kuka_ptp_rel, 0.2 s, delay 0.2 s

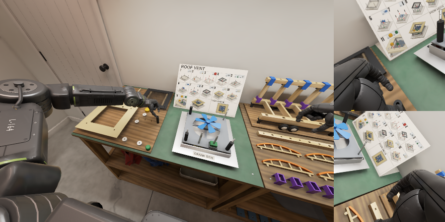R joints 104 78 -92 91 104 -66 -17, 525 -406 228, 0 0 -100, 87 50 -1, 24, tips 13 14 105, 13 65 106, 5 37 62, -8 33 56, -18 32 50. L joints 105 56 -123 102 81 -28 52, 570 200 96, -5 -36 -93, -99 13 0, 15, tips 12 -19 104, 13 -58 105, 5 -36 62, -8 -34 55, -18 -33 50. Torso joints 726. Base. Camera 134 21 542, 71 19 -68, 26 -97 0

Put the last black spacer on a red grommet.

R: GRIP(24.4)
L: PTP_REL {A1 -2.50, A2 -0.74, A3 -0.07, A4 -1.28, A5 -2.23, A6 1.87, A7 1.18}
L: GRIP(10.2)
L: SET_thumb({thumb_x 0.0, thumb_y 0.5, thumb_z 0.0})
L: SET_index({index_x 0.0, index_y -0.7, index_z 0.0})
L: SET_middle({middle_x 0.0, middle_y -1.0, middle_z -0.1})
L: SET_ring({ring_x 0.0, ring_y -1.0, ring_z 0.1})
L: SET_little({little_x -0.3, little_y 0.9, little_z -0.1})
